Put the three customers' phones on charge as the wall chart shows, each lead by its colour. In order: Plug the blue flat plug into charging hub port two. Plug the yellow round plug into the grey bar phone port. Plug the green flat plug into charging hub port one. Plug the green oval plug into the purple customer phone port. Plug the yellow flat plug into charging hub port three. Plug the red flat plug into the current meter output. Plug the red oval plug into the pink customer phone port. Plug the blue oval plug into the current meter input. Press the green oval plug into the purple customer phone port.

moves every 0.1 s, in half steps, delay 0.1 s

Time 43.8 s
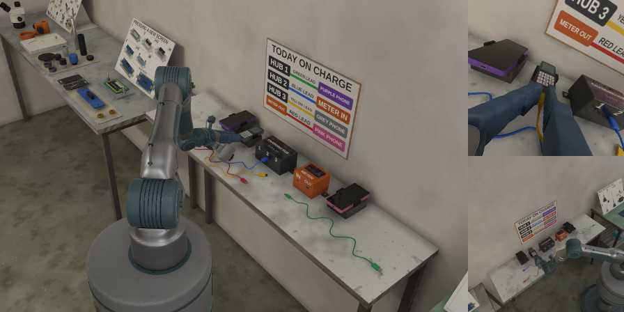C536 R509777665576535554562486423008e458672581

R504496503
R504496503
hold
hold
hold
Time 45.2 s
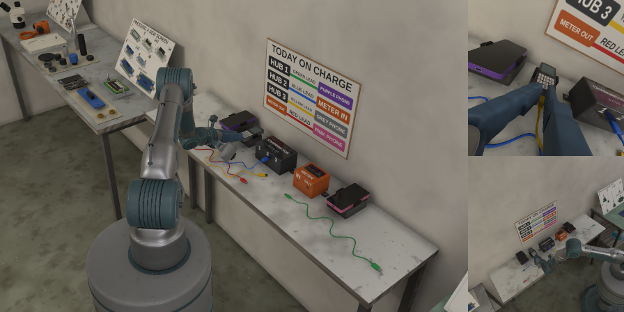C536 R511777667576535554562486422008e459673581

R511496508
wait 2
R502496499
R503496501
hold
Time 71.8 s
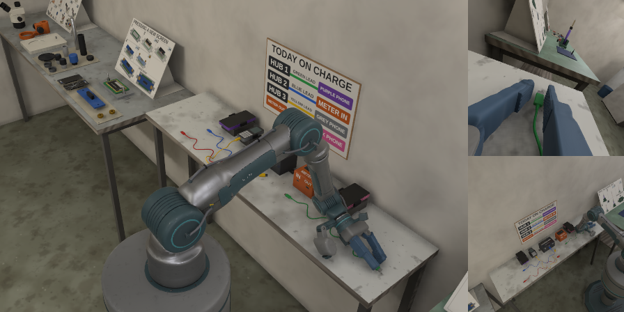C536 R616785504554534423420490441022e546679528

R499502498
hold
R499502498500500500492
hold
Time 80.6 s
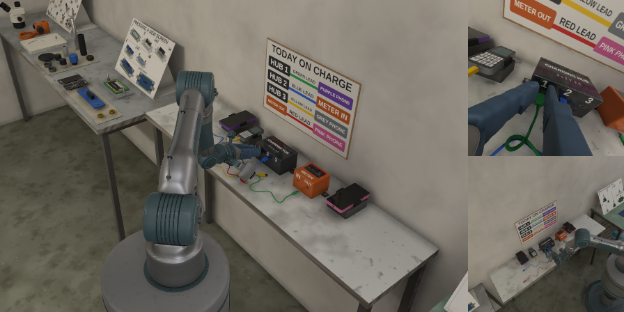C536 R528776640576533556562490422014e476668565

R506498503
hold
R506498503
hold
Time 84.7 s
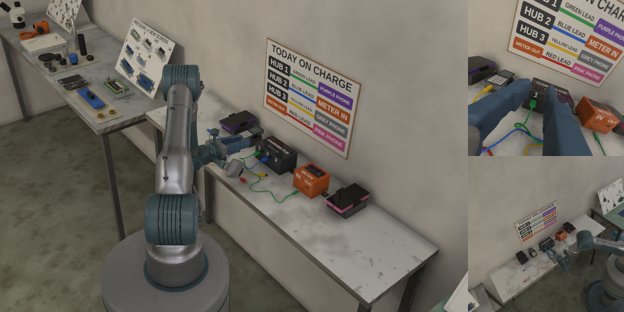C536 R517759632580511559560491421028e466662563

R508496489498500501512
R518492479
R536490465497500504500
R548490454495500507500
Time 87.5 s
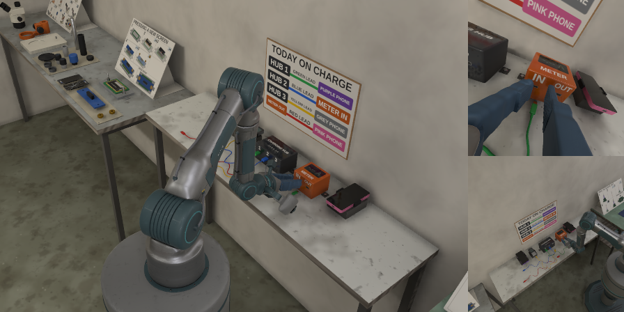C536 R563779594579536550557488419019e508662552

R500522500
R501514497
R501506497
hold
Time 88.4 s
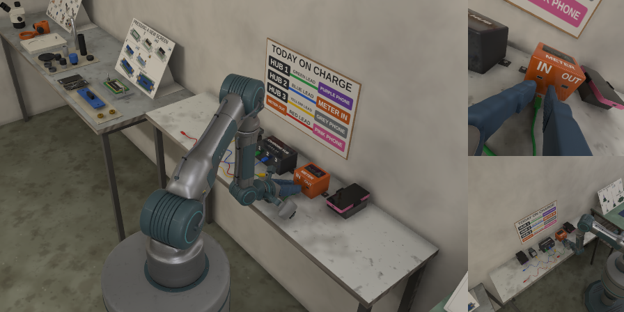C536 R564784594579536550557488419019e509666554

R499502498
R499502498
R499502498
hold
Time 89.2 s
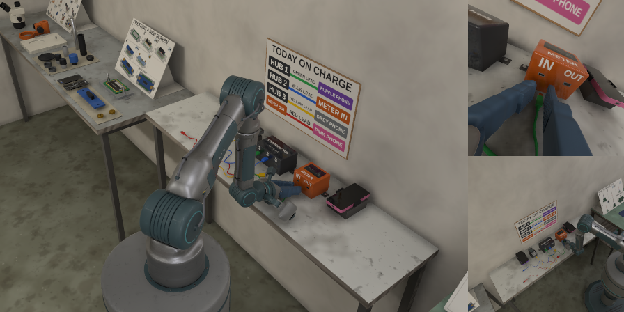C536 R564786595579536550557488419019e509668555

R498502496
R499496498
hold
hold
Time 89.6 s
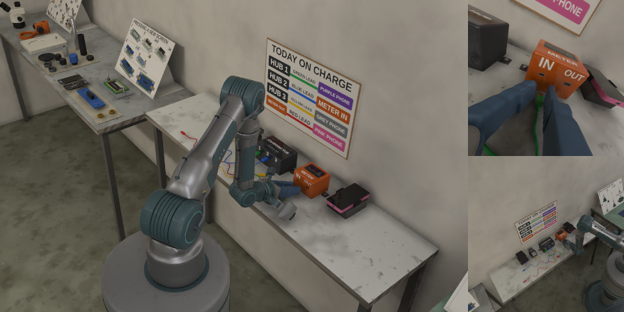C536 R564785595579536550557488419019e509668555

R498498496
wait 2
R499496498502500499495
R497496499
R494498501500500500492
R496500500
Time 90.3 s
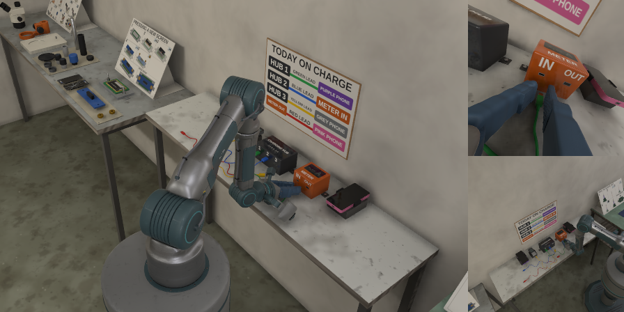C536 R563786595579535550557488419011e509668555

R497502499
hold
hold
R499500498500500500494
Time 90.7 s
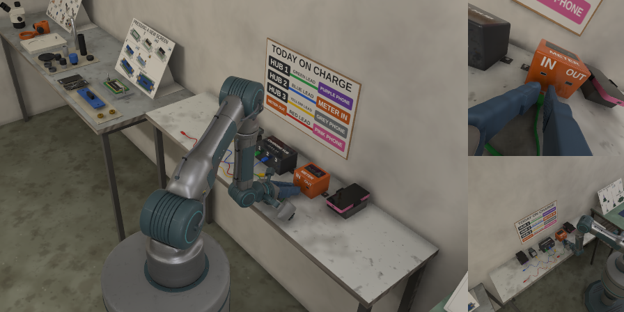C536 R563786595579535550557488419011e509669555

hold
hold
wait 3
R498498496
R498494496
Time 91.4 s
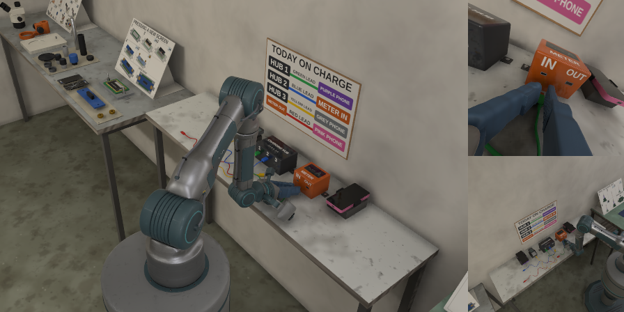C536 R563786595579535550557488419010e509669556

R498484496
R499466498
R499454498
R499450498
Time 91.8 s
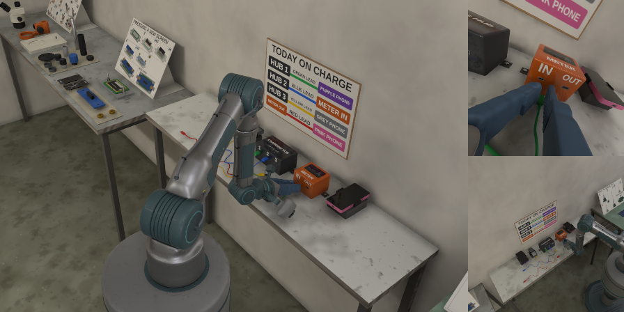C536 R563781595579536550557488419010e508663553

R499456498
R499472498
hold
hold
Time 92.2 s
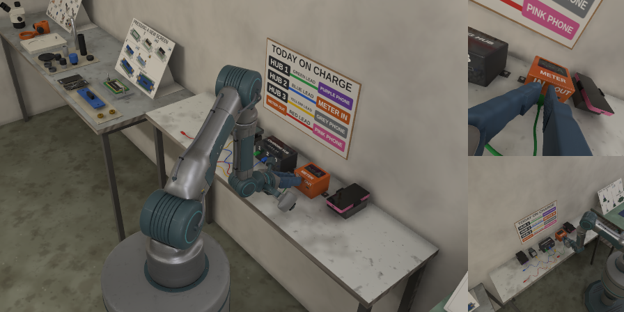C536 R563775595579536550557488419010e506658551

hold
R489496497502502499500
R475496495502504499500
R452496496500508500500
R435496496500512500500
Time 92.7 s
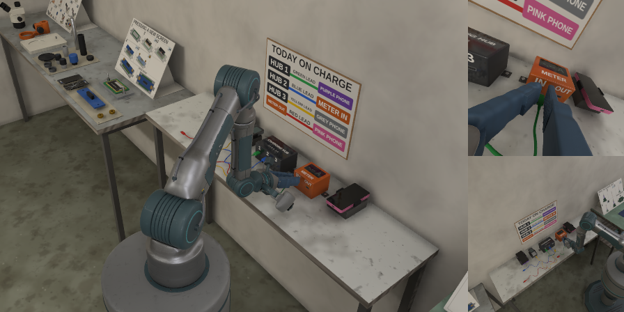C536 R559775594580535549555488418010e501658553

R419496500500514500500
R410496505502512499500
R411496520502510499500
R417496539
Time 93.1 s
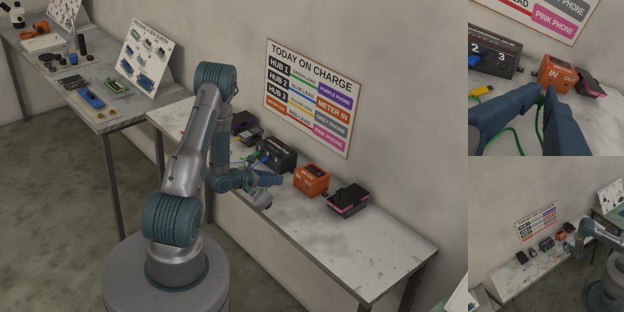C536 R541774595584535542548489413010e483658559

R423496561500498500500
R428498574500494500500
R430498582500492500500
R430498586500490500500
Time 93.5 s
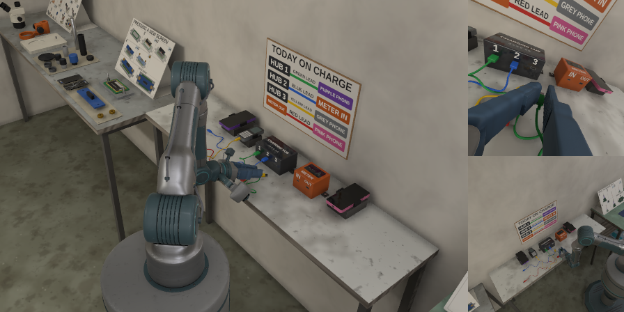C536 R525774609584534542548488413010e468660561

R430498586500488500500
R432496586501488502500
R432496586501488502500
R431498584500490500500
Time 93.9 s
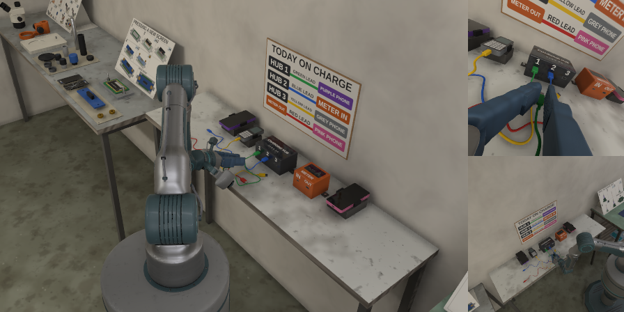C536 R509774627581535548555488417010e459663563

R432498586500490500500
R435496586501490502500
R445496583501492502500
R453498582500492500500
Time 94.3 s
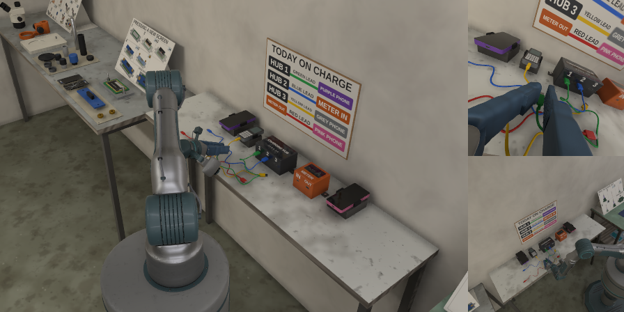C536 R494774646577535553560488421010e451670565

R465500579
R474500579
R478500579
R480500578
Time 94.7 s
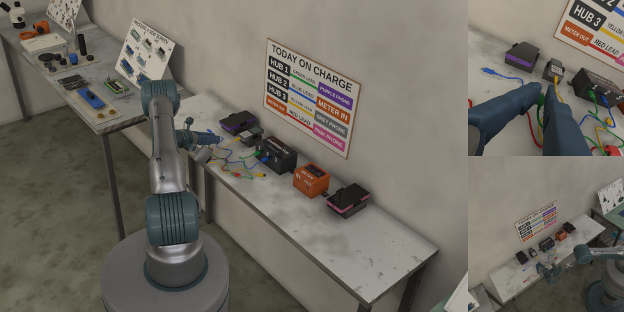C536 R487775663576535554561487422010e448681568

R481498571
R483498559
R489498540500498500500
R494498523
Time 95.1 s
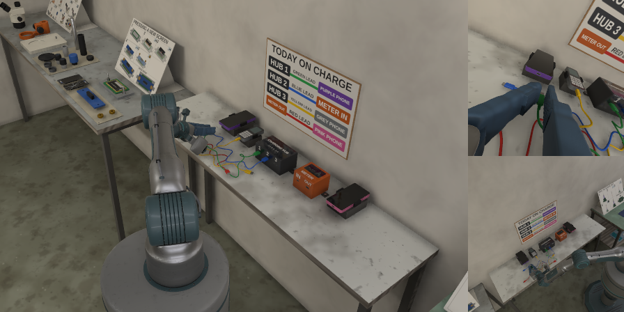C536 R482775678576535554561487422010e447693570

R498496510
hold
hold
hold
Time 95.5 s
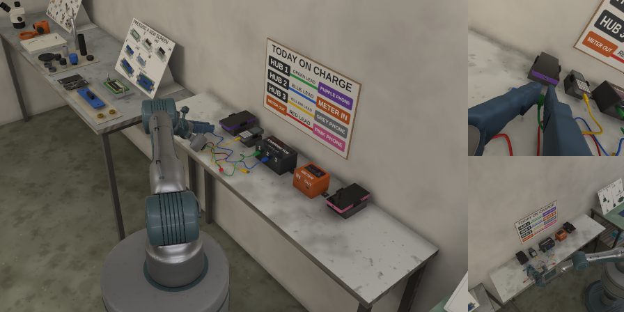C536 R482775680576535555562487422010e447694571

hold
hold
hold
hold
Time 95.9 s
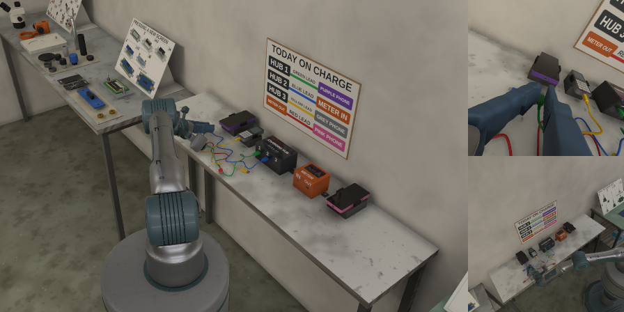C536 R482775680576535555562487422010e447694571

hold
hold
R503496501
R509498504
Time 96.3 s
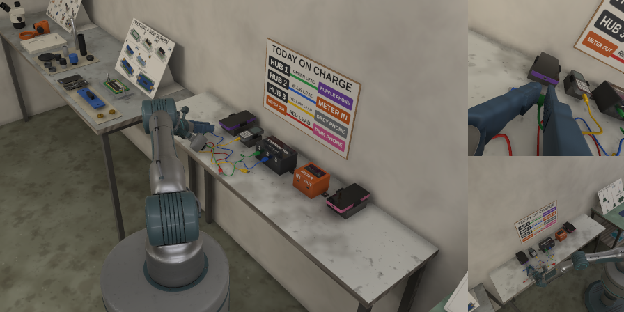C536 R482775681576535555562487422010e447695571

R518498509
R525498514
R529498516
R526500516
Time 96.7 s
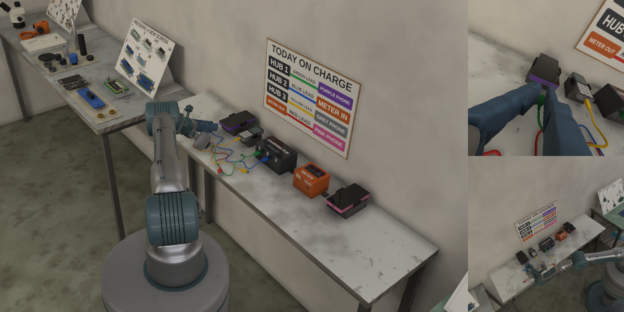C536 R487776684576535554562487422010e450698572

R523498513
R518498509
R512496505
R505494502
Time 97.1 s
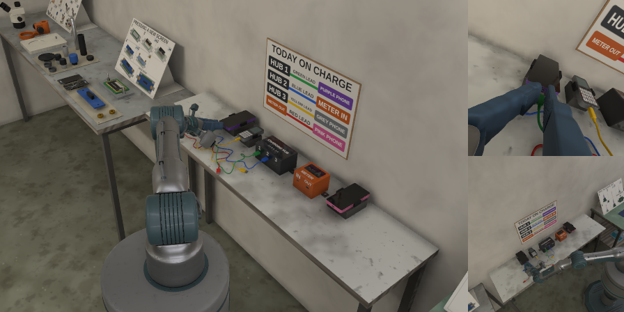C536 R491776687576535555562487422010e453702572

hold
hold
hold
hold
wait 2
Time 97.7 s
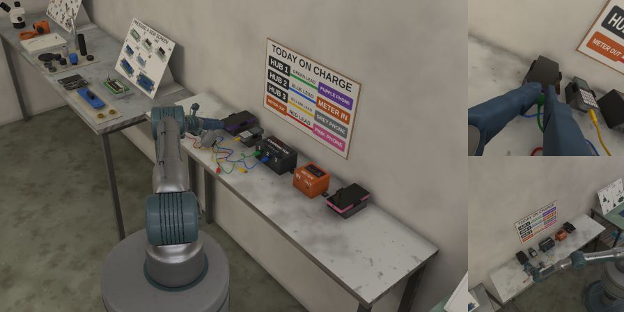C536 R492776687576535555562487422010e453702572

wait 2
R504496498
R506496499
R507496501
R507496501
R505496502500500500500
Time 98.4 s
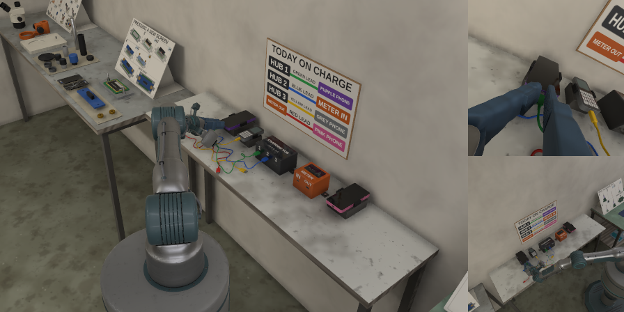C536 R492776688576535555562487422010e454702572

hold
hold
R507496501
hold
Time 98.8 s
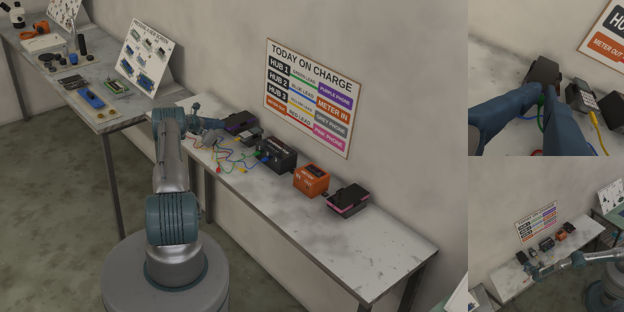C536 R492776688576536555562487422010e454703572

hold
hold
hold
hold
hold
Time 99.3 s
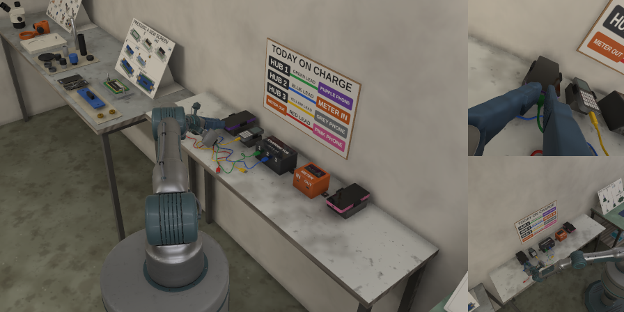C536 R492776688576536555562487423010e454702572

R507496501
R511496503
R514496504
R514498504
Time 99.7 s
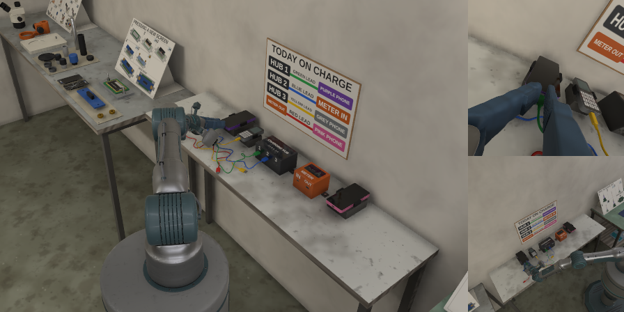C536 R493776689576536555562487423010e454703572

hold
R514498504
R514498506
hold
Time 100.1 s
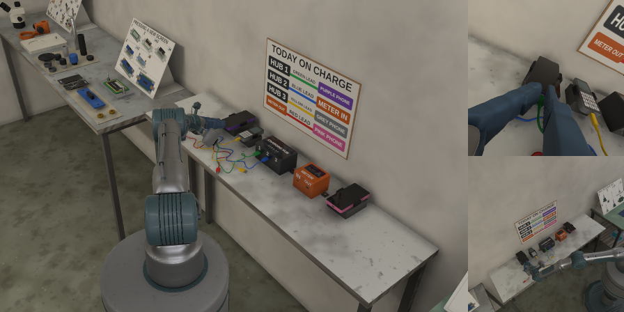C536 R493776689576536554562487423010e454704572

R514498504
R513498502
R514498504
hold
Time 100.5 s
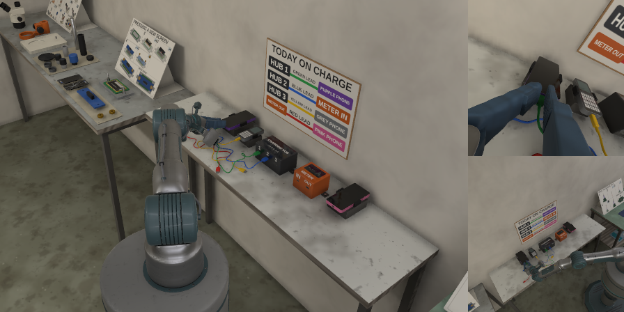C536 R494776689576536554562487423010e455704572

hold
R504498498
hold
R505498497
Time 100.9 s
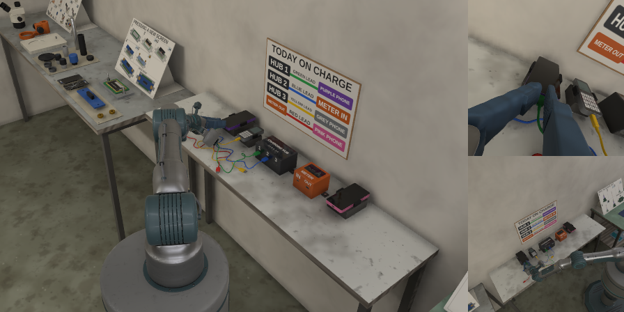C536 R494776689576535555562487423010e454704572

R505498497500500500514
hold
R504498495
R503494494
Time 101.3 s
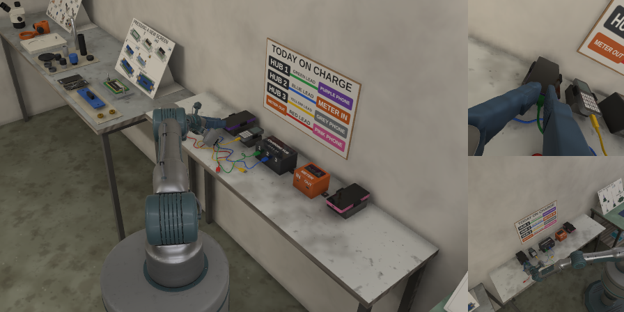C536 R494776689576535555562487423024e454703572

R500490491
R492480489
R482468482
R472454476
